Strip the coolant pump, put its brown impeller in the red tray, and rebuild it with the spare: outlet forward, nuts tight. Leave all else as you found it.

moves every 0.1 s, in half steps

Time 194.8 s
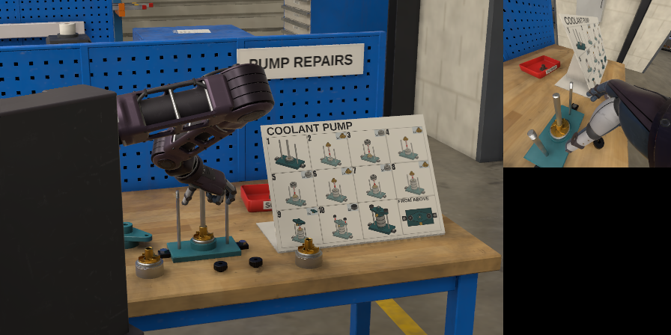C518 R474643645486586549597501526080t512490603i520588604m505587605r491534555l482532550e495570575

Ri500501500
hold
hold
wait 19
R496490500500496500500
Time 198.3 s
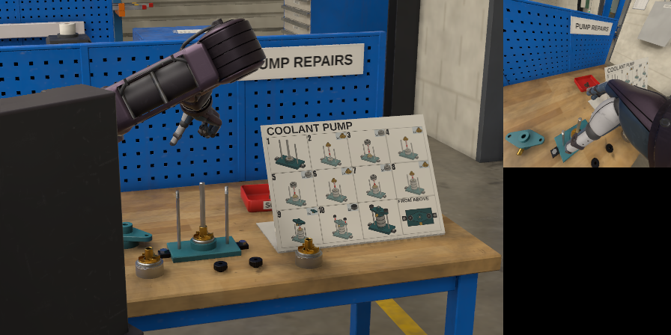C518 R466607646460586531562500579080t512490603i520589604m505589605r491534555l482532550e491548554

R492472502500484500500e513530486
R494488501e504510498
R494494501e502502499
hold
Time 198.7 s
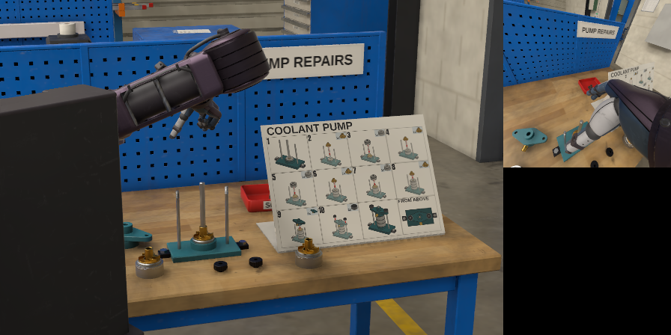C518 R465604647459586529558500582080t512490603i520589604m505589605r491534555l482532550e492552552

hold
R497500499
hold
hold
hold
hold
R496500500
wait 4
B500501501
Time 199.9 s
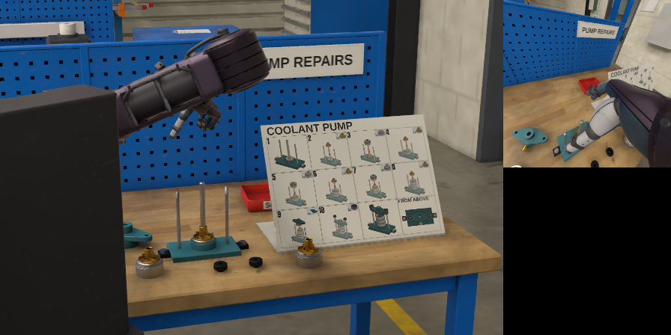C518 R465604646459586529558500581080t512490603i520589604m505589605r491534555l482532550e492552552

B501508511
B502520528
B503530543
B503534547
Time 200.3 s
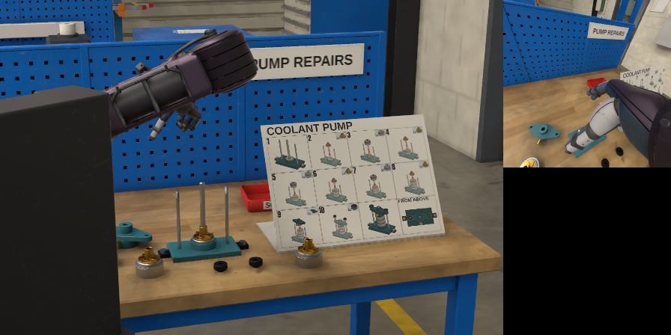C518 R450604646457586526552500586080t512490603i520589604m505589605r491534555l482532550e484552553

B503528539
B502516522
hold
hold
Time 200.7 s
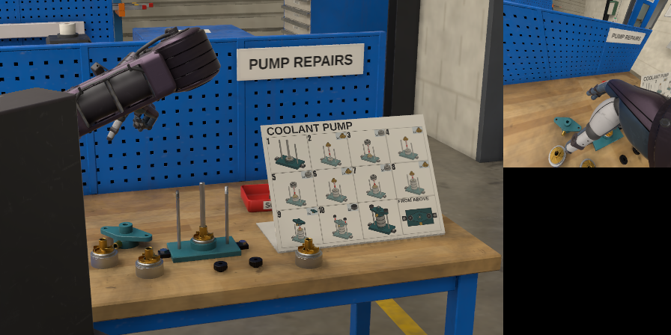C518 R433604643455587523545500589080t512490603i520589604m505589605r491534555l482532550e474552555

hold
hold
hold
hold
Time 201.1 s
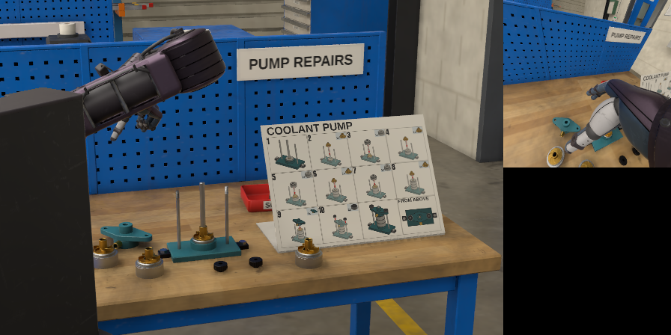C518 R433604644455586523545500589080t512490603i520589604m505589605r491534555l482532550e475552554

hold
hold
hold
hold
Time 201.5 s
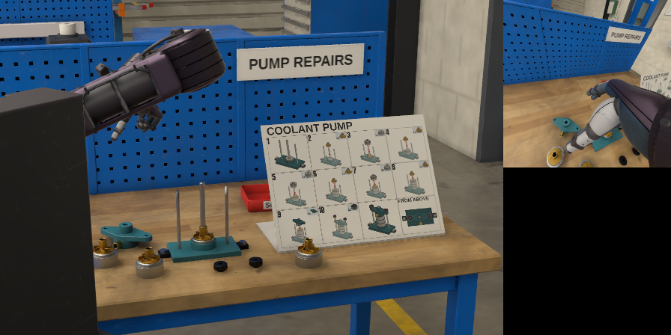C518 R434604644455586523545500589080t512490603i520589604m505589605r491534555l482532550e475552554

hold
hold
hold
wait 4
R496512500500498500500t500508501i500492501m500494500
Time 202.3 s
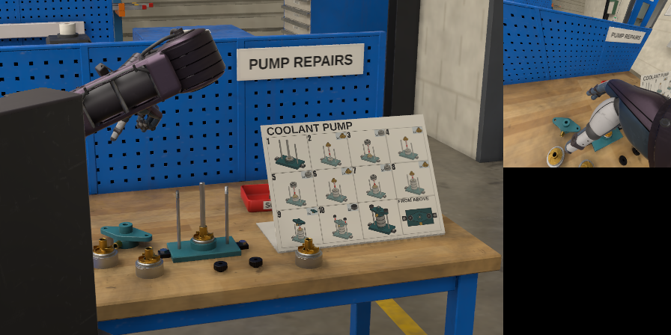C518 R434604644455586523545500589080t512490603i520589604m505589605r491534555l482532550e474552554

R493526499500494500500
R488552499500486500500i500494501m500494501
R486574499500480500500m500498500
R483592498500476500500t500507501i500496500m500496500r500500499l500500499
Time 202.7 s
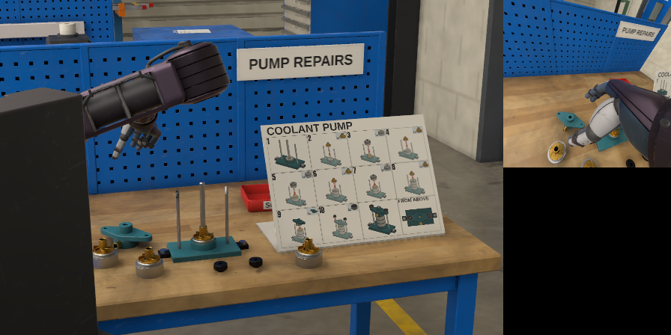C518 R432614644453586519537500593072t512498604i520581606m505583605r491534555l482532550e476557557

R483600498499474498500t500501500i500499500m500498500r500500501l500501500
R480604497499472498500t500499500
R481604499501472497500
R480604497502474499500
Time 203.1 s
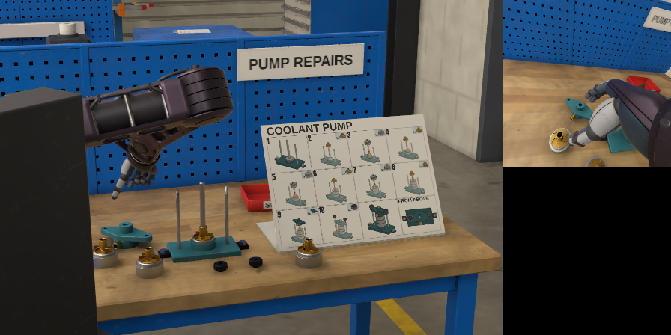C518 R428638643451587508516500599069t512498605i520580606m505581605r491534556l482533550e478569564

R481602499500474500500l500499500
R483596498499474498500
R486584499499478498500
R487560498499486498500
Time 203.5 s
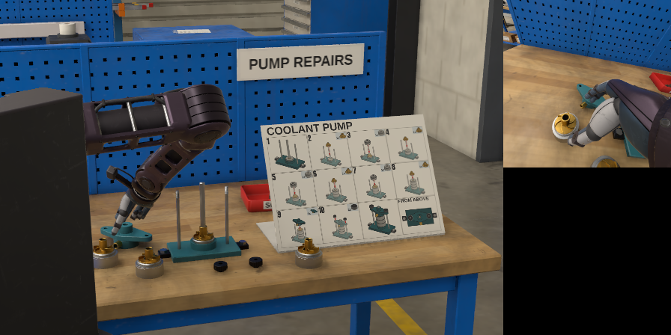C518 R425657643450586499499500600070t512498605i520580606m505581605r491534556l482532550e476578574

R492538498500492500500
R495518498
R497506499500498500500
R497502499
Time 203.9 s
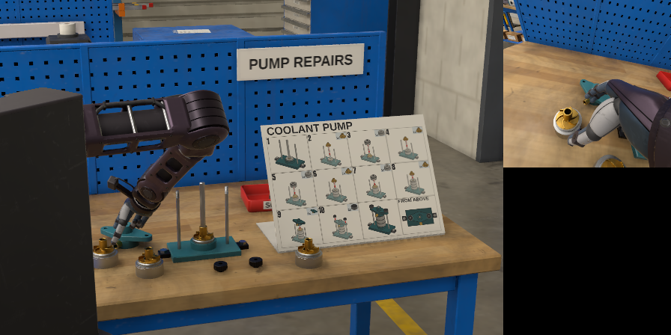C518 R425661642450586498496500600070t512498605i520580606m505581605r491534556l482532550e476582576

hold
hold
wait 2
R493508499
R488518499
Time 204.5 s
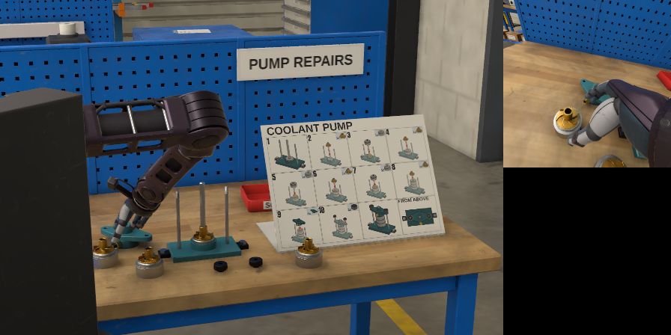C518 R424662642450586498496500600070t512498605i520580606m505581605r491534556l482532550e476582576

R479532500
R472544499
R471542497
R478534498501500497500t500505500i500496500m500495500
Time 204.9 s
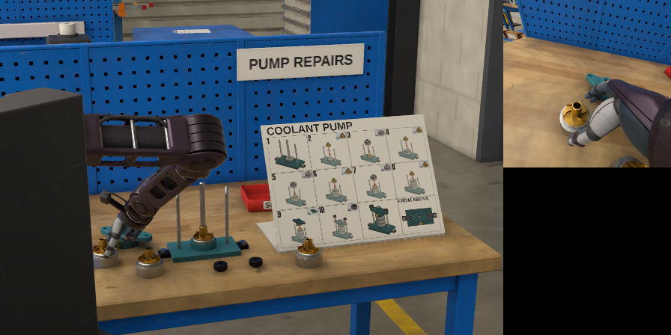C518 R420670642450586498496500600070t512498605i520580606m505581605r491534556l482532550e475593576

R483526498
R487518498i500496500m500495500
R490510498t500504500i500496500m500495500
Rt500504500i500496500m500495500
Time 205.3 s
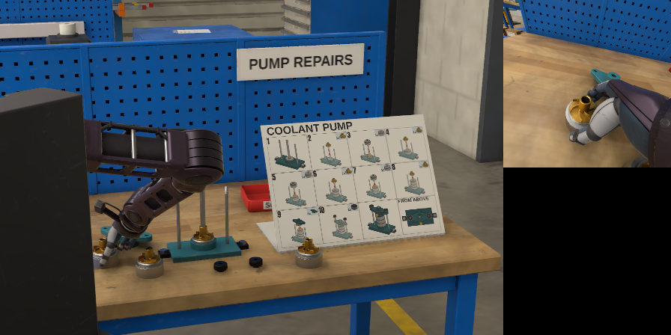C518 R418674642450587498496500600060t512503605i520576606m505576605r491534556l482532550e474599576

R497502499t500504500i500496500m500495500
Rt500499500i500496500m500500499
Rt500505500i500498500m500497499r500500499
Rt501515499i500494500m500493499r500500498l501501498
Rt501525497i499490499m500488498r500500497
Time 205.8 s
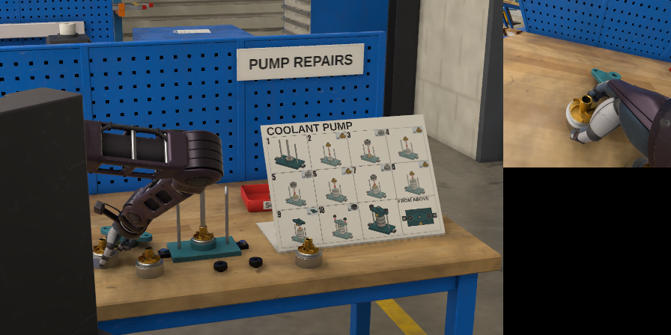C518 R417674642450587498496500600054t512506604i520572605m505573605r491534555l482533549e474599576

Rt502525497i499489500l501500498
Rt502526496i499487499m500486498r500500498l500500498
Rr500500498
Rr500500498l500500498
R497492499r500500498
R497482499r500500498l501501498
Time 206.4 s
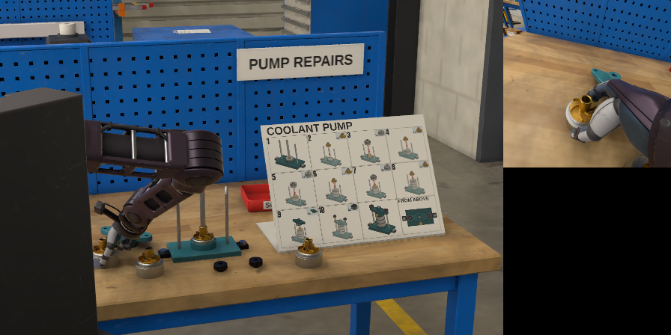C518 R417674642451587498496500600052t512507605i520572605m505572605r491534551l482533546e474599576

R498464501
R498444501r500501498l500501498
R500434500500504500500
R503436501500510500500
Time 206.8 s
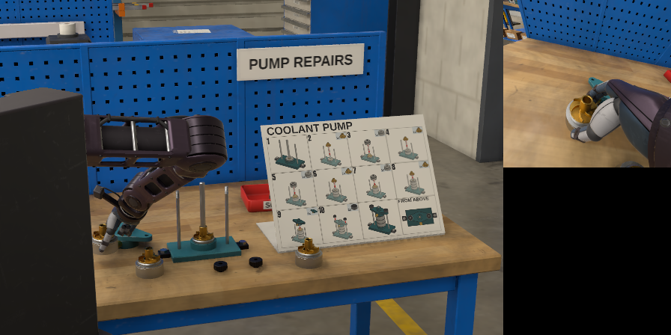C518 R418664642451587499497500600052t512507605i520572605m505572605r492535549l482534544e476591575

R507438505500518500500r500501498l500501499
R511434508500524500500
R514430509500530500500
R516422509500534500500
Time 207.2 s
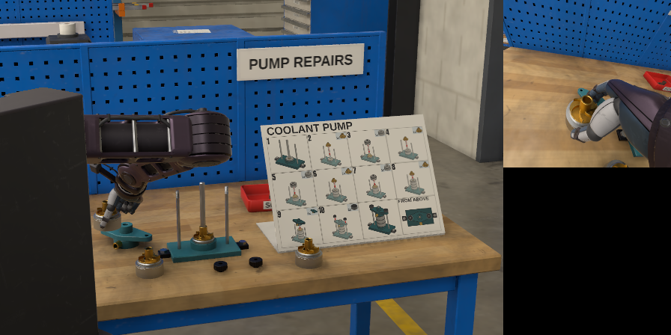C518 R420651644451587506513500599052t512507605i520572605m505572605r492536547l482535543e478588569

R517418511500536500500
R518416513500538500500
R518418513500538500500e502496495
R515424512500534500500
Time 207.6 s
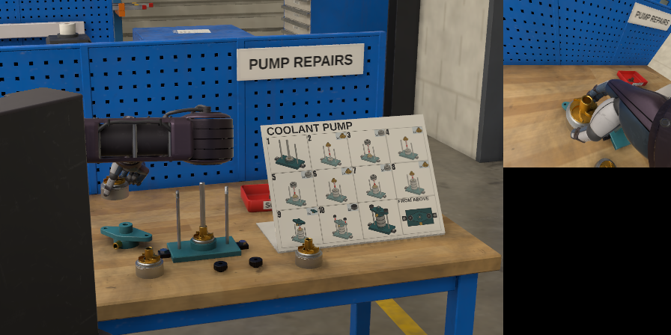C518 R425634647455587519539500592052t512507605i520572605m505572605r492536547l482535543e479587565

R512438510500528500500
R506456506499520498500
R502474504499512498500
R501488502
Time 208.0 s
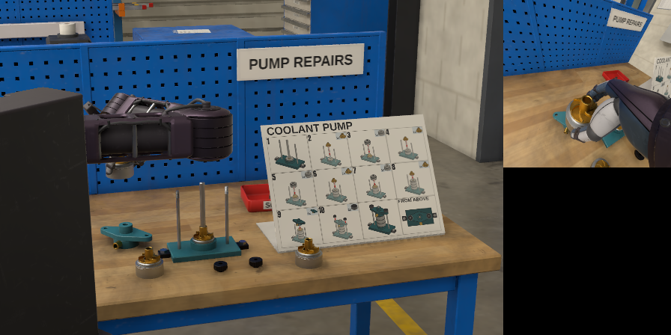C518 R427625649459587525553501585052t512507605i520572605m505572605r492536547l482535543e479585567

R498494501
hold
hold
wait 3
B499496495
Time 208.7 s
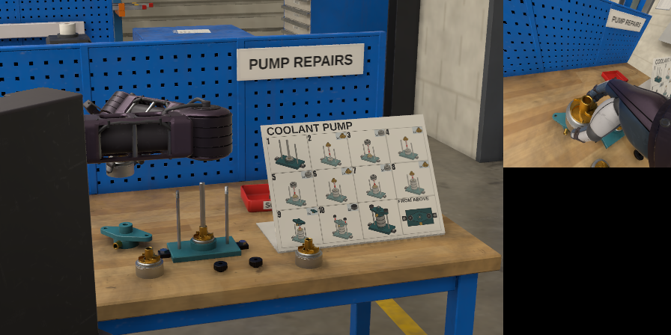C518 R428624649459587526554501584052t512507605i520572605m505572605r492536547l482535543e479585567

B498487481
B495475464
B493468454
B494470457
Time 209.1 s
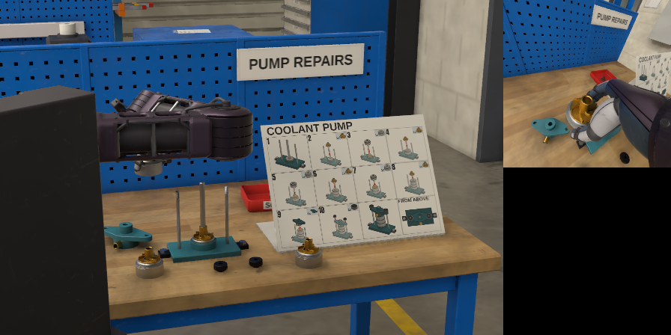C518 R447624652461588529561501579052t512507605i520572605m505572605r492536547l482535543e491585565

B496478469
R489492492
hold
R489494497502500499500
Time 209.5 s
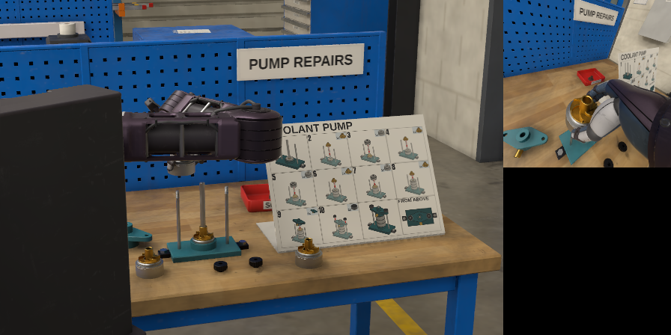C518 R460624652463587531565501576052t512507605i520572605m505572605r492536547l482535543e498585564

hold
hold
hold
hold
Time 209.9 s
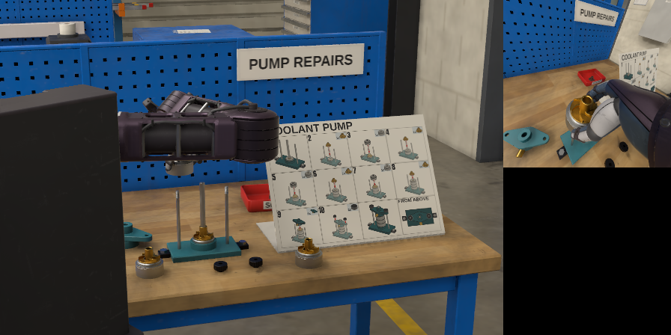C518 R460624652463587532565500576052t512507605i520572605m505572605r492536547l482535543e498585564

hold
Rt504526496r500501500
hold
hold
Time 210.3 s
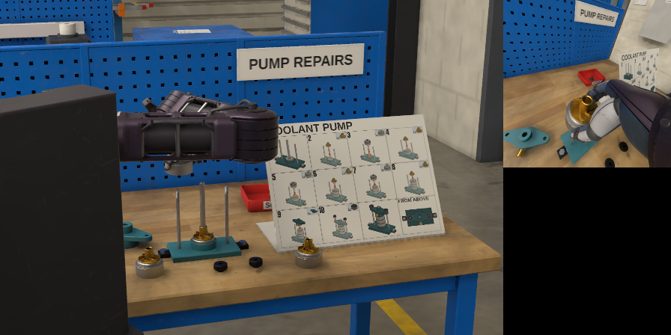C518 R459624652463587532565500576052t513507605i520572605m505572605r492536547l482535543e498585564

R499498498500502500500
R500498500500506500500
R506500503500514500500
R512502505500522500500
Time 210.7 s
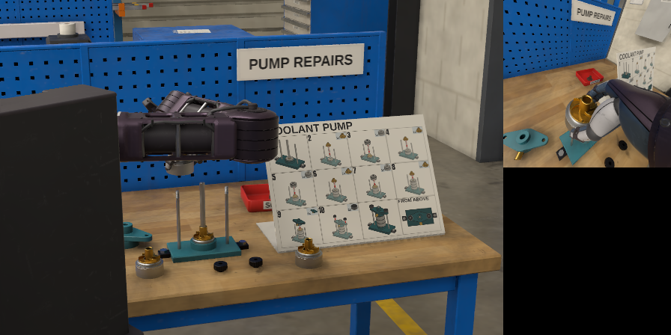C518 R460624653464587533569501573052t514506605i520572605m505572605r492536547l482535543e498585564

R515504508499530498500t501526496
R518506509499534498500e495482530
R518506509499534498500e496472527
R515504508502532499500e492470532
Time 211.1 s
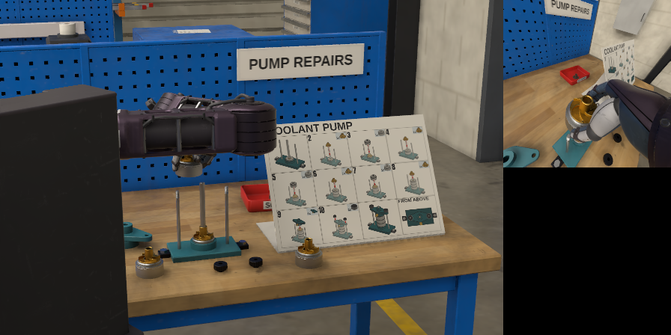C518 R465626655473588540583501555052t513507605i520572605m505572605r492536547l482535543e497583569

R513504507502526499500e493476526
R514504506499522498500e493482524
R514508506499522498500e493484524
R514512506500526500500e492480527
